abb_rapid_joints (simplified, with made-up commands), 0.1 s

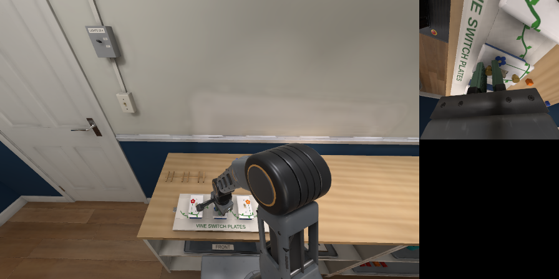R joints -22 17 135 1 28 -103, 352 117 73, 0 0 -100, 83 56 0, 14. Torso joints 488. Base. Camera 27 167 731, 80 0 -60, 1 -100 0
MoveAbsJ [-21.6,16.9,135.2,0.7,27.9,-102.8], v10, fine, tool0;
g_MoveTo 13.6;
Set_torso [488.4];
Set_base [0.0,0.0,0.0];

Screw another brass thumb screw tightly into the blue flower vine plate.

MoveAbsJ [-21.9,17.1,135.1,-0.2,27.9,-73.7], v40, fine, tool0;
g_MoveTo 0.0;
